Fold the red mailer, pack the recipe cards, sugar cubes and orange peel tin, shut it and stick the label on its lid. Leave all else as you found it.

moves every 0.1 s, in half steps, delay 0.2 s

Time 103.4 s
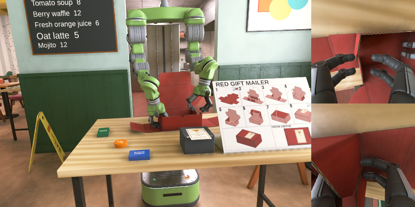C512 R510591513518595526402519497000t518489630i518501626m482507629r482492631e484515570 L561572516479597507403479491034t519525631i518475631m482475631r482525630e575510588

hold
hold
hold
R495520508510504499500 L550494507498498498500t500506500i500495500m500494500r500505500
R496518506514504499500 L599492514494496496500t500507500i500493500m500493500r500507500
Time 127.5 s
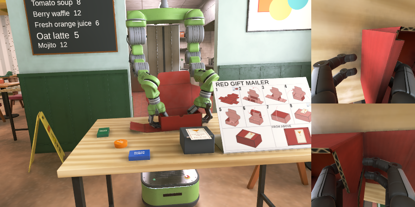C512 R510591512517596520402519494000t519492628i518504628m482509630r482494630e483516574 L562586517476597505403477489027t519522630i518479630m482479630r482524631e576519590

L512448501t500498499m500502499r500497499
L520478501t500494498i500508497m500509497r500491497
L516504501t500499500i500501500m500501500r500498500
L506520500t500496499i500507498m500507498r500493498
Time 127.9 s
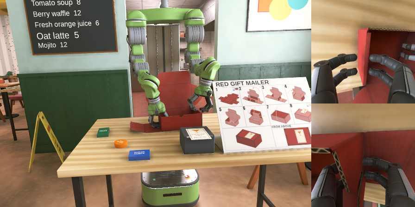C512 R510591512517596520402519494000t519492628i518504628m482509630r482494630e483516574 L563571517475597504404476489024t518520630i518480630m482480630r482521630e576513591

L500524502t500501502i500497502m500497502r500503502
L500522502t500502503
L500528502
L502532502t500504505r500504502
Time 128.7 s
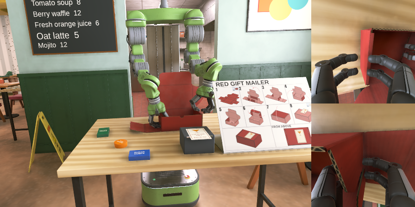C512 R510591512517596520402519494000t519492629i518504628m482509630r482494630e483516573 L565574517474597502404475490021t518517626i518481631m482481631r482517627e576515591

Rt500509495i500486491m500484490r500515490 L500526502t500501504i500505498m500505498r500499502
R500514506t500503498i500495497m500494497r500506497 L500500496i500503498m500503498r500500502
R498510506t500499500i500501500m500500501r500501500 L501476492504506496500t500502505i500498501m500498501r500503504
R498506504t500499500m500501500r500499500 L499474488494538498500t500502504
R496502504t500499500i500503500m500502500r500499500 L497482490482570501500r500502501
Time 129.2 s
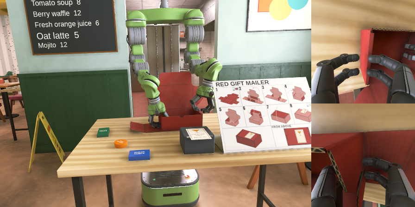C512 R510591512517596520402519494000t519491629i518504628m482509630r482494630e483516573 L565573517475597503404475490017t518517627i518484629m482485629r482516628e576514591

R496498502t500498499i500503500m500503499r500498499 L494492496478586503500
R496490502t500494501i500509501m500506500r500493500 L496494496476590502500m500499500
R500460500t500488501i500517501m500511500r500486500 L496496496476588500500
R506426498t500486503i500518502m500513501r500484501 L496496496478588501500
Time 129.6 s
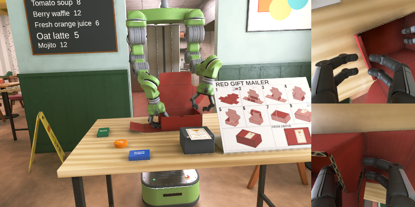C512 R510590512518596522402520495002t519489629i518506628m482511630r482492630e483515573 L565570514476597504409476535022t518519631i518481631m482482631r482519631e576514589

R506404500t499491501i500512501r500488500 L496496496478590501500
R494402502500500500500t499502500i500500501m500499500r500499500 L498496496478590501500
R452448499496500502500t500500499i500502501m500502500r500497500 L496496496478588501500
R406500494490500501500t500493501i500507501m500507500r500492500 L496496494478588501500
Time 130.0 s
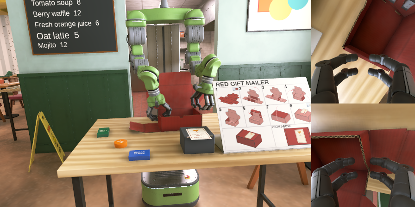C512 R511579512519596522402520495030t519476631i518522630m482522631r482479631e483509574 L564569513478597503446485583022t518519631i518481631m482481631r482519630e576517588

R386526493486500501500t500491502i500509500m500509500 L494496494478590501500
R384530493486500503500t500494501 L494496494480590499500
R388534493486500503500 L496498496480588499500
R398542495484500505500t500499499 L496496496480590499500
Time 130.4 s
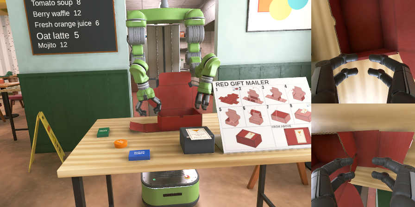C512 R494572510518597514402519494042t518470632i518529631m482529631r482471631e478508578 L563568511479598501519503598022t518519631i518481631m482481631r482519630e576520587

R432554498486500505500t500500499 L498496496480590499500
R468560500488500503500 L498496494480590499500
R488540501 L498496496480590499500
R498514502 L498500496480582497500t500497499i500503500m500503500r500497500
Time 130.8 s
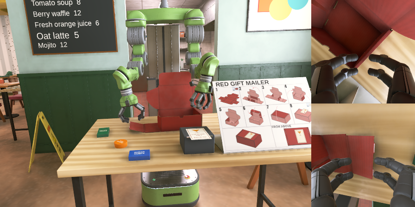C512 R473582509517598505402517492047t518468631i518532631m482531631r482469631e474514582 L563567510480598500577515562022t518519631i518481631m482481631r482519630e575522585

L498524498488550497500i500503499m500503499r500497499
R502500502 L500546500496518500500t500494497i500508496m500508496r500492496
L500550502t500496500i500504500m500504500r500496500
R500500502 L500540502i500504501m500504501r500497501
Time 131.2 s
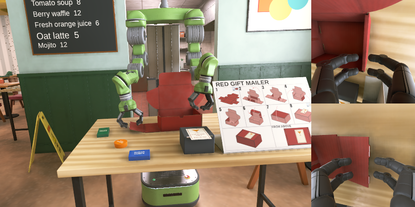C512 R472587508516599502402516491047t518468631i518532631m482531631r482469631e473517583 L562569508481598499598519510018t518517630i518483631m482483630r482517630e575526584

L502522502t500498501i500497502m500502502r500498502
Lt500497501m500504501r500496501
Lt500496500m500500501r500496500
L500500504t500496500i500499500r500501500
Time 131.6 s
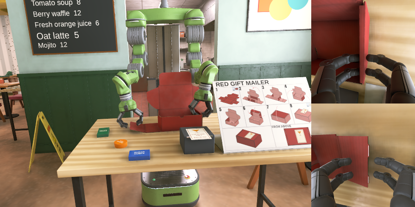C512 R472587508516599501402516491047t518468631i518532631m482531631r482469631e473517584 L562578508481598499598519508010t518513630i518487630m482488630r482513630e575529585

L500504502t500497498i500507497m500507496r500494497
L500510502t500493495i500515492m500517490r500486492
L500512502t500489491i500521487m500523484r500480486
L500514502m500523484
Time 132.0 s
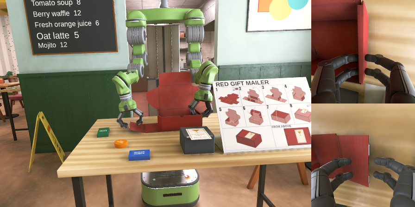C512 R472587508516599501402516491047t518468631i518532631m482531631r482469631e473517584 L562578508481598499598519508008t518510630i518485630m482487631r482511630e575529585

Lm500522485r500480487
L498512502t500489494i500519489m500522486r500480488
hold
hold
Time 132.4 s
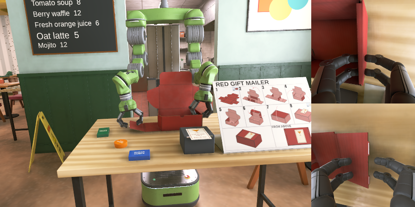C512 R472587509516599501402516491047t518468631i518532631m482531631r482469631e473517583 L563579508482598498598518509005t518509628i518488628m482489629r482510629e575530585

R506514494500498500500
R517524491
R526516494
R534500502
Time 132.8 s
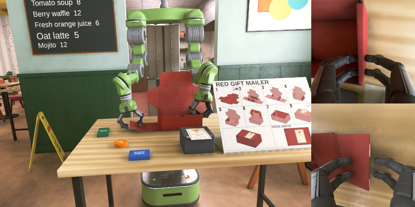C512 R473589508516599502402516490047t518468631i518532631m482531631r482469631e474517583 L563579508482598498598518509005t518509628i518488629m482489629r482510629e575530585

R530474504
R524452504
R526430502
R534416502e508476505
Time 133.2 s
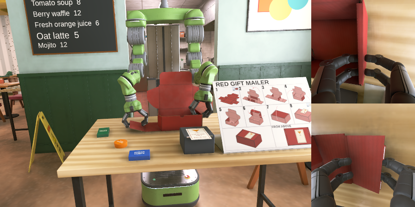C512 R479587508516599501402516490047t518468631i518532631m482531631r482469631e475517583 L563579508482598498598518509005t518509628i518488628m482489629r482510629e575530585

R548414503
R556422506
R554438505
R546458505
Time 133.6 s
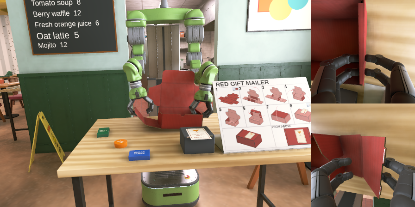C512 R488569509515599500402515490048t518468631i518532631m482532631r482469631e477511585 L563579508482598498598518509005t518509629i518488628m482489629r482510629e575530585

R526478502
R510494501
hold
Ri500499500
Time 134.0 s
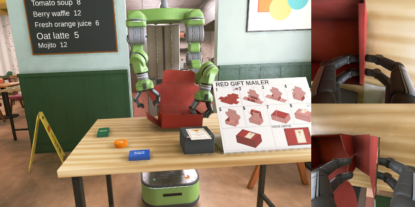C512 R496561510516599501402516491048t518468631i518532631m482532631r482469631e478507585 L563579508482598498598518508005t518509629i518488628m482489629r482510629e575529585

Li500517490
R506498500
R532490504 L492512503
R558482506 L488512503
R570478507m500499499 L488512503
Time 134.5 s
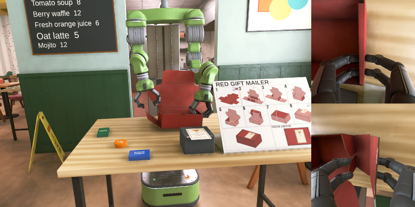C512 R496561510516599501402516491047t518469631i518532631m482532631r482469631e479506585 L563579508482598498598518508005t518509629i518488628m482489629r482510629e575529585

R570478507 L490512503
R568482508i500499500m500498499 L492512503
R560490508
R534494504m500499500
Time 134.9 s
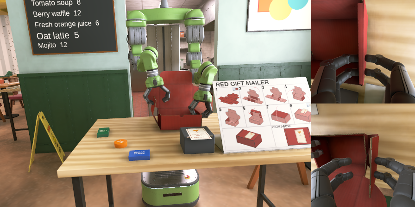C512 R510557511515599501402515490047t518469631i518532631m482532630r482469631e482505584 L562579508482598498598518508005t518509629i518488628m482489629r482510629e575529585

hold
hold
hold
Rm500499501
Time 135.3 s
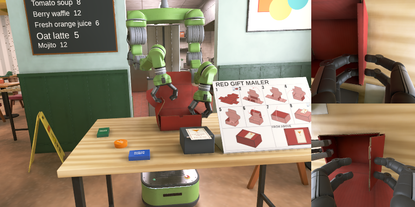C512 R519555512515599501402515490047t518469631i518532631m482531630r482469631e484505583 L562579508482598498598518508005t518509629i518488629m482489630r482510629e574529585

hold
R484502499
R462504496 L498512504t500490495m500522485
R448504495
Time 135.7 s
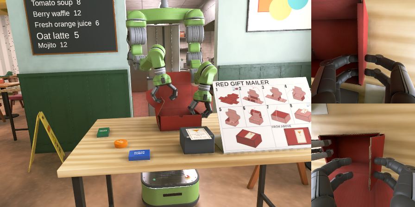C512 R518555512516599501402516491047t518469631i518531631m482532631r482469631e484505583 L561579508482598498598518508005t518509628i518488629m482489630r482510629e574529585

R442504496 L500512504
R442508494
R444514494m500501500
R446518495
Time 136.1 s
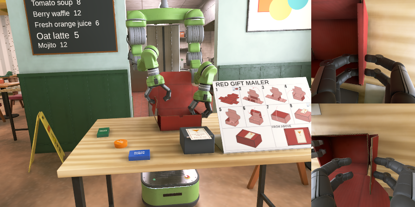C512 R508556511516599501402516490047t518468631i518531631m482531631r482469631e481506584 L562579508482598498598518508005t518509629i518488629m482489630r482510629e575529585

R446520495
R434504494
R418476493
R406480492500500504500t500501500i500497499m500498499r500502499
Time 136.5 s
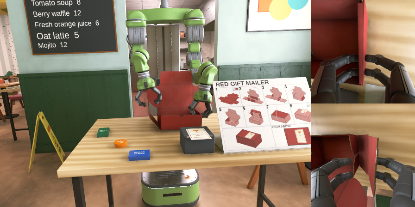C512 R496560510516599502402516490047t518468631i518531631m482532631r482469631e478507585 L562579508482598498598518508005t518509629i518488629m482489630r482510629e575529585

R402508492499500510500t500503499i500494498m500494498r500506498
R402526490499500512500t500501500i500498500m500498500r500502500
R402530490499500514500i500502501m500501501r500499501
R426522493t500499500m500503501
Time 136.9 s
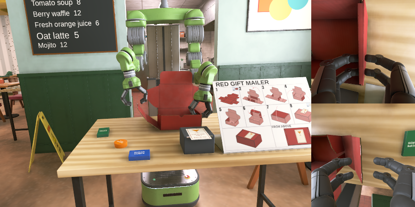C512 R476558508514599501401514490043t518470631i518529630m482530630r482470630e475506583 L562579508482598498598518508005t518509629i518488629m482489630r482510629e575529585

R468510498500500506500t500499500
Re500556496
R502498500r500499500
Re500552496
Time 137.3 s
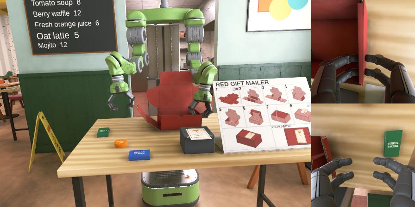C512 R461563506508600501401508490045t518469630i518530631m482531631r482470631e472508580 L562579508482598498598518508005t518509629i518488629m482489630r482510629e575529585

Re500552496
hold
hold
R500538504498500502500
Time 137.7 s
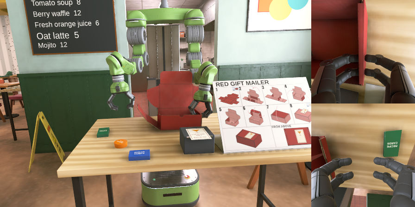C512 R461563506507600501401507490045t518469630i518531631m482531631r482469631e472509580 L562579508482598498598518508005t518509629i518488629m482489630r482510629e575529585

R506570506 L496512504
R538554508500500494500 L494512504m500522484
R570522509501502486500t500501500i500499500m500499500r500501500 L494512504
R588504510503502482500
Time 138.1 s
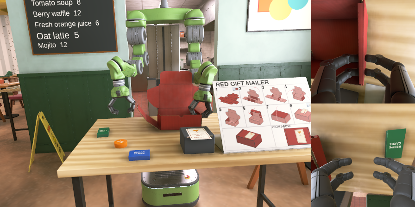C512 R461570507506600500401506490045t518469631i518531631m482531631r482469631e472512582 L562579508482598498598518508005t518509629i518488629m482489630r482510629e575529585

R592498510505500480500t500502500m500498500r500502500
R588494508505500484500i500499500
R582492509505500492500t500502500i500498500m500498500r500502500
R572494507504500496500t500502499i500496499m500497499r500503499
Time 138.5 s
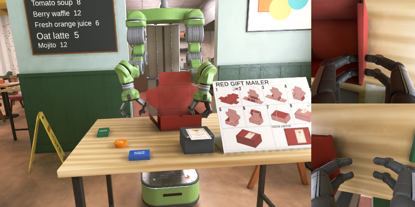C512 R479573508518598503402518491044t518470631i518530631m482530631r482470631e475512583 L561579508482598498598518508005t518509628i518488629m482489629r482510629e574529585

R562500506t500504499i500493498m500493498r500506498
R550500505502500498500t500506499i500491497m500491497r500509497
R538500504502500498500t500503500i500495499m500495499r500505499
R532502504502500498500t500496502i500504502m500504502r500497502
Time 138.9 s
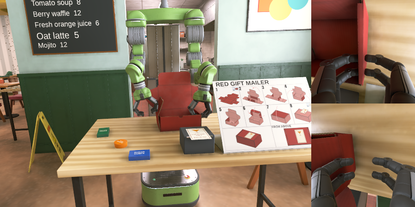C512 R495572510522597506403522492037t518473630i518526630m482527630r482474630e478510583 L561579508482598498598518508005t518509628i518488629m482489629r482510629e574529585

R534504504502498498500t500492503i500505502m500505502r500495502
R532504504504498498500t500491503 L500512504
R528508504t500493503 L502512504
R520518505504500500500r500499501
